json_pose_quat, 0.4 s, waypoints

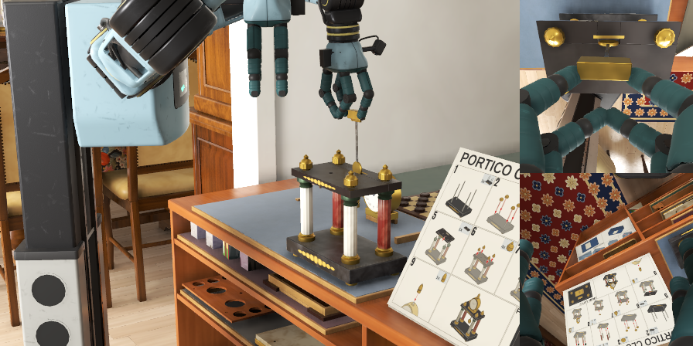R 268 -232 424, 0 0 -100, 0 100 0, 112, tips 19 -66 131, 19 66 131, -19 66 131, -19 -66 131. L 409 124 309, 4 2 -100, 50 -87 0, 33, tips 18 23 130, 19 -26 131, -19 -4 125, -19 5 125. Base. Camera 276 -1463 603, -2 97 -25, 100 1 -2
{"right": {"position": [0.268, -0.232, 0.424], "rotation": [0.001, 0.000, -1.000, 0.000], "gripper": 0.112, "thumb": [0.019, -0.066, 0.131], "index": [0.019, 0.066, 0.131], "middle": [-0.019, 0.066, 0.131], "ring": [-0.019, -0.066, 0.131]}, "left": {"position": [0.409, 0.124, 0.309], "rotation": [0.006, -0.966, -0.258, -0.022], "gripper": 0.033, "thumb": [0.018, 0.023, 0.130], "index": [0.019, -0.026, 0.131], "middle": [-0.019, -0.004, 0.125], "ring": [-0.019, 0.005, 0.125]}, "base": [0.000, 0.000, 0.000]}

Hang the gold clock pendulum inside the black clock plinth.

{"left": {"position": [0.409, 0.123, 0.258], "gripper": 0.018, "thumb": [0.018, -0.010, 0.114], "index": [0.019, 0.024, 0.098], "middle": [-0.019, 0.022, 0.105], "ring": [-0.019, -0.021, 0.105]}}
